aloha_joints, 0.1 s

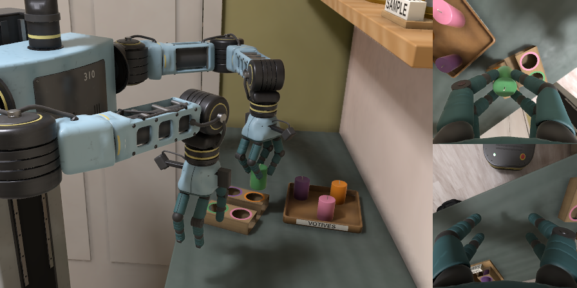R joints 97 24 -94 102 96 -86 -17, 427 -27 117, 0 2 -100, -7 100 2, 74, tips 19 -45 131, 19 45 131, -19 44 131, -19 -44 131. L joints 88 62 -84 115 -89 94 -60, 431 239 121, 0 1 -100, -40 -92 -1, 17, tips 19 16 130, 19 -17 130, -19 -16 130, -19 16 130. Torso joints 653. Base. Camera 785 -687 593, -41 82 -39, 89 46 3
[1.540, 1.078, -1.467, 2.014, -1.559, 1.649, -1.048, 0.15, 0.019, 0.016, 0.130, 0.019, -0.017, 0.130, -0.019, -0.016, 0.130, -0.019, 0.016, 0.130, 1.689, 0.421, -1.645, 1.776, 1.674, -1.507, -0.290, 0.66, 0.019, -0.045, 0.131, 0.019, 0.045, 0.131, -0.019, 0.044, 0.131, -0.019, -0.044, 0.131, 0.653, 0.000, 0.000, 0.000]

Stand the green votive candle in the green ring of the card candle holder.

[1.551, 1.066, -1.485, 2.143, -1.546, 1.629, -0.706, 0.02, 0.019, 0.010, 0.127, 0.019, -0.007, 0.126, -0.019, -0.007, 0.127, -0.019, 0.007, 0.127, 1.686, 0.421, -1.647, 1.777, 1.670, -1.503, -0.289, 0.66, 0.019, -0.045, 0.131, 0.019, 0.045, 0.131, -0.019, 0.044, 0.131, -0.019, -0.045, 0.131, 0.655, 0.000, 0.000, 0.000]
